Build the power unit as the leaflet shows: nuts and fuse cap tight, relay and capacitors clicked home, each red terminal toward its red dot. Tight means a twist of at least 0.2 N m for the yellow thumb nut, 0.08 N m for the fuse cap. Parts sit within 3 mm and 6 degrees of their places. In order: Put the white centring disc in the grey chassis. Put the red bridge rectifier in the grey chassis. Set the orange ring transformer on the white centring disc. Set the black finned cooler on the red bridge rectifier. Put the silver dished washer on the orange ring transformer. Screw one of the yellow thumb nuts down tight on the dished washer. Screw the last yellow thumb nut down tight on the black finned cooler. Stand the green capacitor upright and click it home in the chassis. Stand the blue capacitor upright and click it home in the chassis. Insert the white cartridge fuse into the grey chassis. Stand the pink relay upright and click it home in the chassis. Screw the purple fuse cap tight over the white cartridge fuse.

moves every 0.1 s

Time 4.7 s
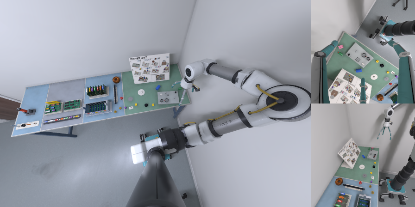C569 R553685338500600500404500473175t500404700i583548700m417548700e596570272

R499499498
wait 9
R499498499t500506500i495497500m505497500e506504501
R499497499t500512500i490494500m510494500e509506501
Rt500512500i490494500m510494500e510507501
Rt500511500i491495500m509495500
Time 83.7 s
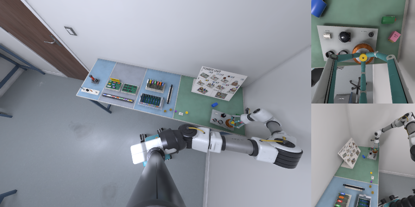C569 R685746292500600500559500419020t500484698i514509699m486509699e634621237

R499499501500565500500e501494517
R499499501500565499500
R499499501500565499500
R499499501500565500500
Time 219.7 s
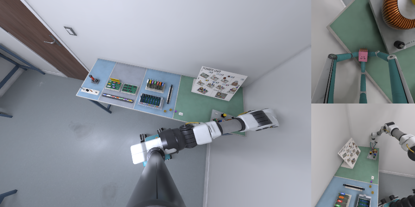C569 R721763298512599500480503598027t500479700i518511700m485509698e637640274

R497498499
Ri495493498
R497496499
R497487499500499500500
R496477501500496500500
R491469507500486500500e499485492
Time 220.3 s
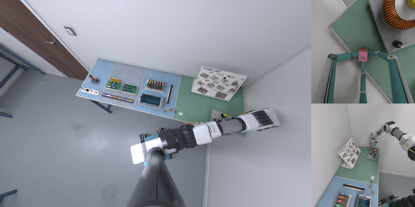C569 R721760298512599500479503598027t500479700i518511700m485509698e637637274

R484469516500474500500
R478478525500462500500
R474489530500453500500
R472499533500449500500
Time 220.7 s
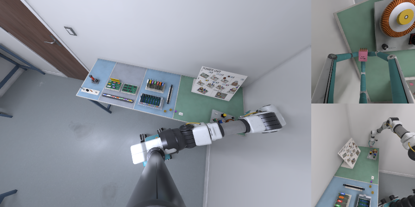C569 R715752306511599505443503582027t500479700i518511700m485509698e636628270

R472502535500447500500t500507498i495492498m503499499
R472503535500447501500t500508498i494491497m504498499
R472503536500447501500t500507498m503498499
R472503535500447500500m503497499
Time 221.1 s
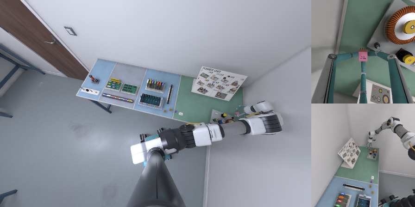C569 R706754318506599510405502532027t500479699i519510700m486509698e637629269

R474503535501449500500t500506498i494493497m501498499
R477504529501455500500t500505499i494493498
R481506524501464500500
R487508516500476500500t500506499m501499500
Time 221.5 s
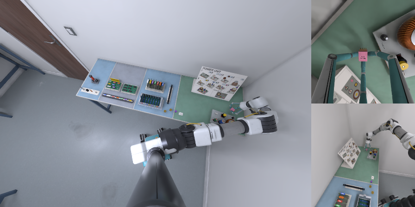C569 R698755330500599513403502478027t500479700i519510700m486509698e637634270

R490509509500485500500t500507498
R494510504500492500500
R496511502
R497511501500498500500
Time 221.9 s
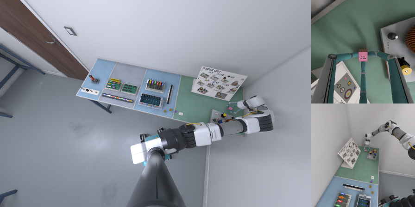C569 R696759332498599512407502464027t500479699i519511700m486509698e638638272

R498510500t500504499i495495498
R498506499t500501500i498498500m500499500
Rt500499500i501500500m499500500
Rt500499500i501500500m499501500
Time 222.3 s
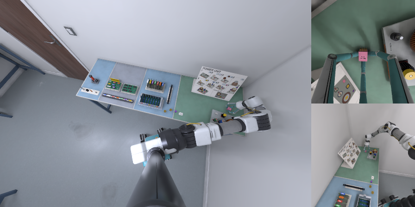C569 R695763333497599512407502463028t500478700i519511700m485509699e638640273

Rt500498500i502501500m498502500
Rt500498500i502501500m497502500
Rt500495499i505502499m494503500
Rt500494500i505503500m492504501
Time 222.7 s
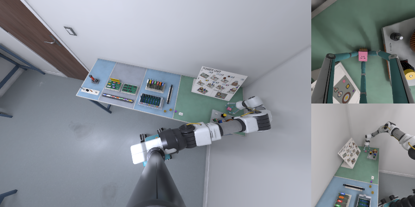C569 R695763332498599512407502463038t500473699i523513700m480512699e638640273

Ri504502500m493503501
hold
Rm498501500
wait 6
R497488500497496498500
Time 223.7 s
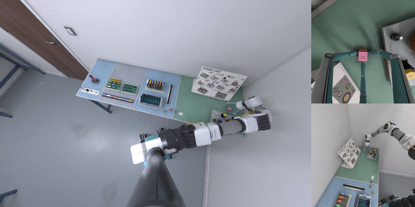C569 R695763332498599512407502463047t500470700i526515700m474515699e638640273

R497478501493490497500
R496477503485478493500
R495485504476468490500
R494494505470460487500
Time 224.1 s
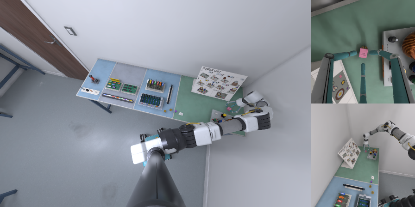C569 R695757333503600498417501444047t500470700i526515700m474515699e637639277

R495499504468458486500
R496500503468458485500
R496499502469459485500
R497498502474465487500
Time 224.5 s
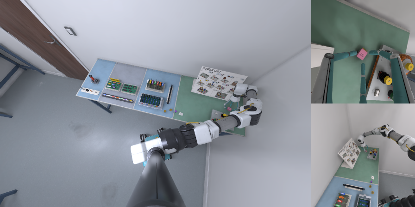C569 R695757332528591469454484413047t500470700i526515700m474515699e635647284

R497497502480473490500
R498498500488483493500
R499498499
hold
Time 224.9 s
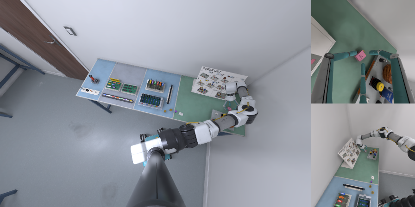C569 R695756332545581462474471408047t500470700i526515700m474515699e635651286

hold
hold
R498506498500498501500
R497512497500496501500
R497515497
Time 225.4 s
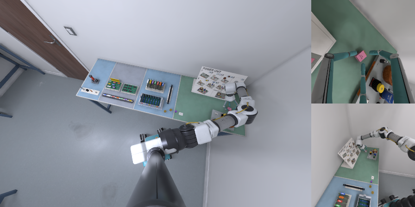C569 R695758332545581463477471407047t500470700i526515700m474515699e635652286

R498512498
R499507499
hold
hold
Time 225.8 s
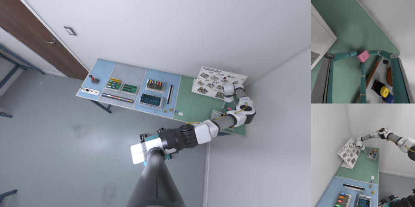C569 R695762332546581463478470407047t500470700i526515700m474515699e635653287

Rt500503500i497498500m502499500
Rt500506500i495497500m504498500
Ri495497500
Rt500506500i495497500m504498500
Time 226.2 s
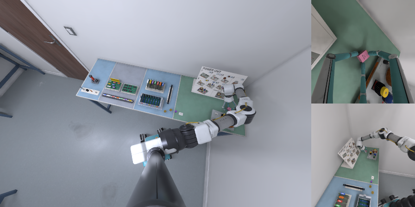C569 R695762332546581464478471407039t500475700i522512700m477513699e635653287

Rm504497500
Rt500501500m501499500
R499497498t500502499i498499499m501499499
R499494498t500503499i497499499m502499499
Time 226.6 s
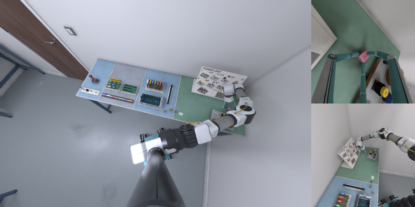C569 R695762332546581464478471407032t500478700i518510700m480512699e635653287

R499490498
R499485499t500502500m502498500
R499482499t500501500
R498480499
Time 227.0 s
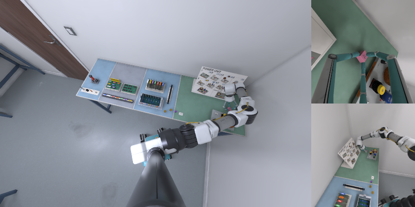C569 R695758332546581464478471407029t500479700i516509699m480512699e635651286

R499481499
R499486499
hold
R499497498
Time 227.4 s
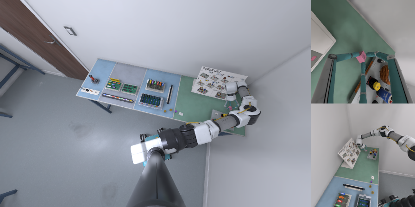C569 R695753332546581464478471407029t500479700i516509699m480512699e635648285

hold
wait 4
R499498498
hold
hold
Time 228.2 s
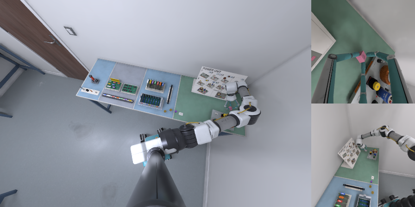C569 R695753332546581464478471407029t500479700i516509699m480512699e635648285

R498497496505502505500
R497497494511504511500e503487489
R497496492518506517500e504476482
R496496490523507522500e505475476
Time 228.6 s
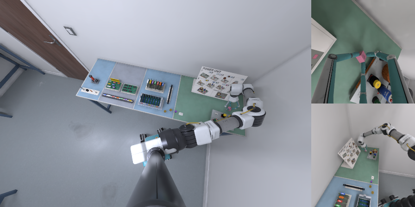C569 R694754331536589470477477405029t500479700i516509699m480512699e636642281

R496496489525508524500e504477473
R496496489527509525500e505487468
R497497489527509525500
R497499488527509525500
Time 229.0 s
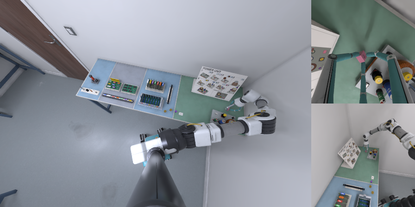C569 R690754330503600500470501405029t500479700i516509699m480512699e638634270

R497500488526508524500
R496501490523508522500
R496502493518506516500
R496503496511504510500
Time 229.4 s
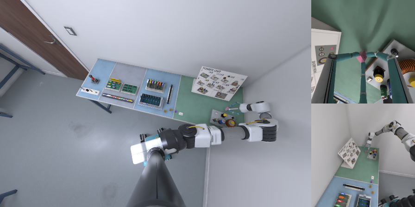C569 R688754329480594526460517410029t500479700i516509699m480512699e639638261

R497504499
R497504499502501502500
hold
R497501499500500500500
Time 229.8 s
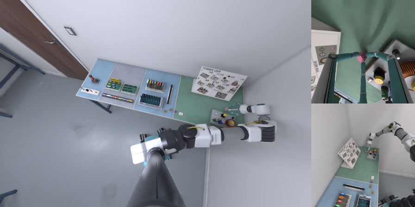C569 R688756329478593529458518411029t500479700i516509699m480512699e639640260

hold
hold
hold
hold
hold
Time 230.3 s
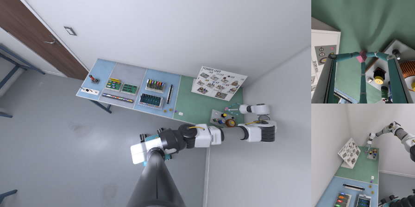C569 R688756329478593529459518411029t500479700i516509699m480512699e639641260

R497498500
R496498500
hold
hold
hold
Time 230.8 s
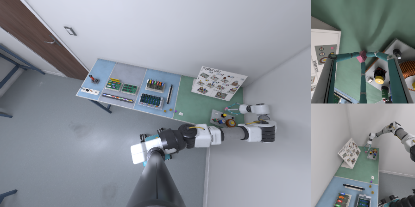C569 R687756329478593529459518411029t500479700i516509699m480512699e639640260

hold
Rt500501500m500499500
Rt500499500m499500500
Rt500498500i501501500m499501500
Rt500498500i502501500m498501500
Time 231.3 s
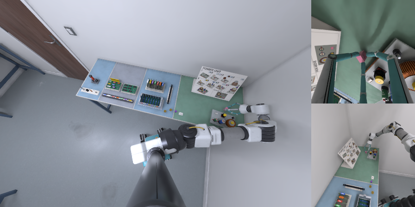C569 R688756329478593529459518411031t500478700i516509699m479513700e639640260

Rt500497500i503502500m498501500
Rt500494500i507504500m495503500
Rt500494500i507504500m496502500
Rm498501500
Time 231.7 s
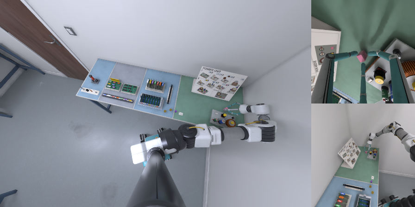C569 R688756329478593529459518411043t500472700i522513699m475515700e639640260

Ri503501501
R497499500500499500500
R496499501498495497500i501500500
R494499502495489494500
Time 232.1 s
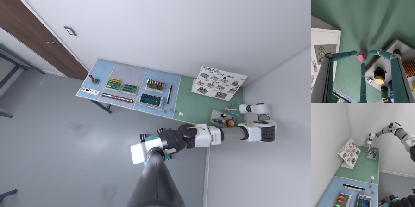C569 R687756329479594528462518409046t500471700i525514700m475515700e639640260

R491499504491482489500
R490499505489476486500
R490498505487473484500
R492498504487473484500
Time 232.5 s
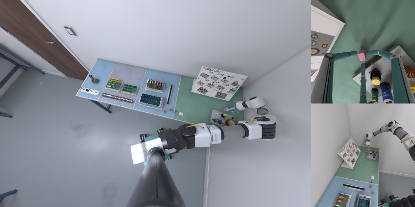C569 R685757330489599510491509401046t500471700i525514699m475515700e639637264

R494498503489477487500
R495499502492483490500t500503500i498499500m503498500
R497498501495490494500t500506500i496498500m504497500
Rm504497500
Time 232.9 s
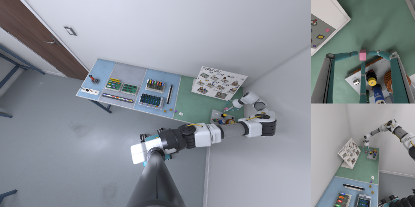C569 R685757330500600500511500401039t500475700i523513699m478513700e638635267

Rt500506500i496498500m505497500
Rt500505500i496498500m505497500
Rt500506500i496498500m505497500
R498499499t500506500i496498500m505497500
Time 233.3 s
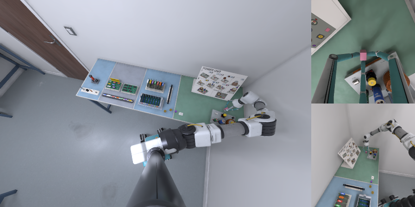C569 R685757330500600500511500401028t500481700i518511699m483510700e638635268

Rt500506500i496498500m505497500
Rt500501500i496498500m505497500
Ri501500500m505497500
Rt500507498i494496498m506497498
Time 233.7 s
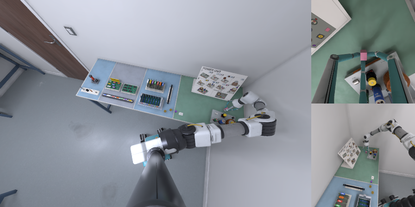C569 R685757330500600500511500401021t500483700i517510700m488507700e638635268

Rt500518494i482489493m518490492
Rt500522491i474485489m523487488
Rt500520492i475484489m521486489
Rt500518493i475483489
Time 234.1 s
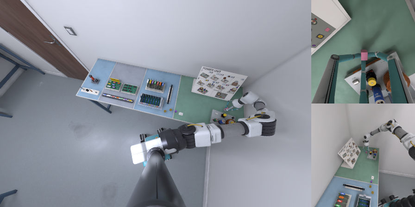C569 R685757330500600500511500401016t500488698i516511699m490507699e638635268

hold
hold
R498489499500501500500
R495481498500503500500
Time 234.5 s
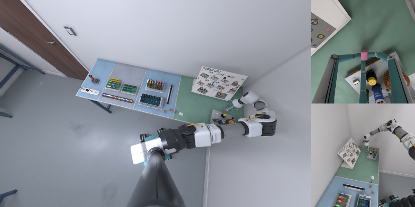C569 R685756330500600500511500401016t500487698i516511699m490506699e638635267

R488475495500510500500
R479477492499519499500i476482489m520488491
R470484489498529499500e497482492
R464490488497535499500e497484495
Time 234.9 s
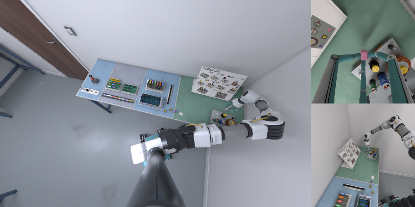C569 R678749327501600498487499401016t500487698i516510699m491506699e637627264

R460494486497539500500
R459495485496541500500t500520493i472480487m523486489
R459495486496541499500t500523491i469478484m527484486
R461495487496539499500t500526490i466476482m530482484
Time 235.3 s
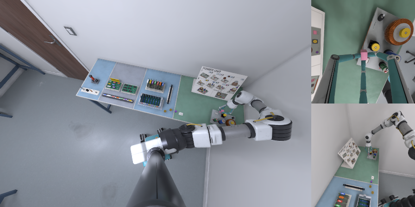C569 R664748322500600494443495418016t500487698i516510699m491506698e635619262

R467496489497533499500
R475497491498525500500m529482485
R485497494499515500500
hold
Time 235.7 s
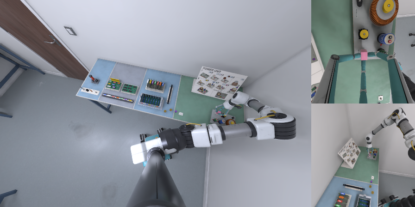C569 R656747320499600492422494437015t500488698i516510699m491506698e633613263

hold
hold
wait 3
R500499499
hold
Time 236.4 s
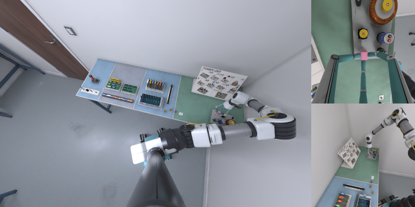C569 R657747319498600492422494438015t500488698i516510699m491506698e633613263

R500499500
hold
hold
hold
R498501499501501499500t501525490i466475481m528483485
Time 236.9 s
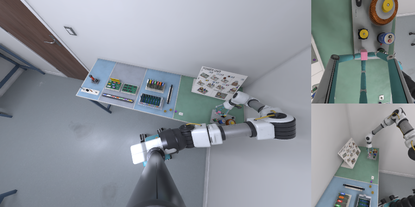C569 R657747320498600492422494438015t500488698i516510699m491506698e633613263

R497503499501503498500
R497504499
R497503499
R497502499
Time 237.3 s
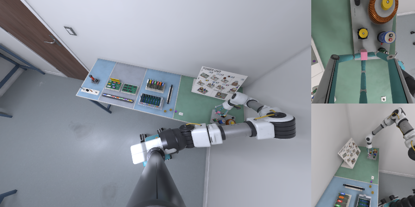C569 R656749320500600493420495440015t500487698i516510699m491506698e633613263

R497501498
R498500498t501525490m527483486
R500500498
R501500499
